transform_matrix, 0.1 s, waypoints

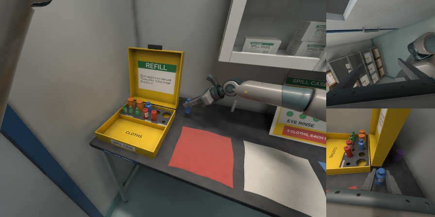R 762 -167 91, 48 60 -64, 79 -61 1, 35. L 48 289 666, -63 24 -73, 63 -39 -67, 128. Base. Head -2 36. Camera 143 -5 514, 81 -3 -59, -4 -100 0
right matrix: 0.387 0.789 0.477 0.762 0.511 -0.614 0.601 -0.167 0.768 0.011 -0.641 0.091; gripper: 0.035
left matrix: 0.450 0.629 -0.634 0.048 0.888 -0.390 0.244 0.289 -0.094 -0.673 -0.734 0.666; gripper: 0.128
base: 0.000 0.000 0.000
head: -0.036 0.629

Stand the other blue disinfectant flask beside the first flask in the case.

right matrix: 0.355 0.830 0.431 0.730 0.528 -0.558 0.640 -0.158 0.771 0.001 -0.637 0.102; gripper: 0.032
left matrix: 0.457 0.626 -0.632 0.048 0.884 -0.398 0.245 0.290 -0.098 -0.670 -0.735 0.666
base: 0.000 0.000 0.001
